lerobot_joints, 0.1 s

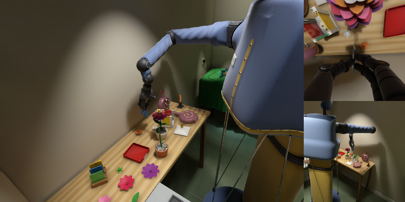R joints 86 53 -103 120 -81 -28 104, 671 -341 244, 24 -17 -96, 60 80 1, 0, tips 0 -11 176, 15 9 177, -15 9 178. Torso joints 907. Base. Camera 415 699 883, 16 -86 -48, -99 -12 -12
{"j1.pos": 85.6, "j2.pos": 53.1, "j3.pos": -103.2, "j4.pos": 119.9, "j5.pos": -80.6, "j6.pos": -27.6, "j7.pos": 103.8, "grip.pos": 0, "thumb_x.pos": 0.0, "thumb_y.pos": -10.9, "thumb_z.pos": 175.8, "index_x.pos": 15.2, "index_y.pos": 9.2, "index_z.pos": 177.2, "middle_x.pos": -15.2, "middle_y.pos": 9.0, "middle_z.pos": 178.0, "t1.pos": 906.9, "forward.pos": 0.0, "left.pos": 0.0, "turn_left.pos": 0.0}

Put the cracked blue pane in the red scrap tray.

{"j1.pos": 85.2, "j2.pos": 45.6, "j3.pos": -104.6, "j4.pos": 117.5, "j5.pos": -82.4, "j6.pos": -32.5, "j7.pos": 92.2, "grip.pos": 0, "thumb_x.pos": 0.0, "thumb_y.pos": 16.5, "thumb_z.pos": 160.4, "index_x.pos": 15.2, "index_y.pos": -10.7, "index_z.pos": 167.4, "middle_x.pos": -15.2, "middle_y.pos": -13.5, "middle_z.pos": 166.9, "t1.pos": 906.9, "forward.pos": 0.0, "left.pos": 0.0, "turn_left.pos": 0.0}
